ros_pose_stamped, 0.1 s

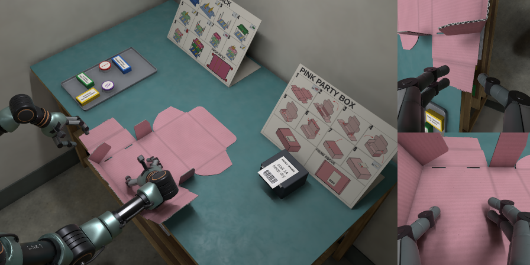R 555 18 22, 8 77 -64, 100 -2 9, 76, tips 0 -47 145, 12 46 147, -12 46 147. L 451 234 84, 50 -17 -85, -86 -2 -51, 45, tips 0 32 146, 12 -30 146, -12 -30 147. Base. Camera 212 -714 1231, 40 48 -79, 77 -64 0
right_pose: {position: {x: 0.5545, y: 0.0178, z: 0.0215}, orientation: {x: -0.634, y: -0.646, z: -0.331, w: 0.266}}
right_gripper: {position: 0.0761}
right_thumb: {thumb_x: 0.0000, thumb_y: -0.0469, thumb_z: 0.1454}
right_index: {index_x: 0.0115, index_y: 0.0462, index_z: 0.1465}
right_middle: {middle_x: -0.0115, middle_y: 0.0463, middle_z: 0.1467}
left_pose: {position: {x: 0.4511, y: 0.2339, z: 0.0837}, orientation: {x: -0.671, y: 0.688, z: -0.247, w: 0.124}}
left_gripper: {position: 0.0450}
left_thumb: {thumb_x: 0.0000, thumb_y: 0.0316, thumb_z: 0.1455}
left_index: {index_x: 0.0115, index_y: -0.0304, index_z: 0.1463}
left_middle: {middle_x: -0.0115, middle_y: -0.0305, middle_z: 0.1468}
base: {forward: 0.0000, left: 0.0000, turn_left: 0.000}

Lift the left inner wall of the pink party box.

right_pose: {position: {x: 0.5526, y: 0.0188, z: 0.0109}, orientation: {x: -0.637, y: -0.647, z: -0.324, w: 0.267}}
right_gripper: {position: 0.0787}
right_thumb: {thumb_x: 0.0000, thumb_y: -0.0479, thumb_z: 0.1455}
right_index: {index_x: 0.0115, index_y: 0.0463, index_z: 0.1461}
right_middle: {middle_x: -0.0115, middle_y: 0.0497, middle_z: 0.1474}
left_pose: {position: {x: 0.4645, y: 0.2640, z: 0.0563}, orientation: {x: -0.659, y: 0.690, z: -0.230, w: 0.191}}
left_gripper: {position: 0.0456}
left_thumb: {thumb_x: 0.0000, thumb_y: 0.0321, thumb_z: 0.1457}
left_index: {index_x: 0.0115, index_y: -0.0309, index_z: 0.1461}
left_middle: {middle_x: -0.0115, middle_y: -0.0311, middle_z: 0.1469}
base: {forward: 0.0000, left: 0.0002, turn_left: 0.000}
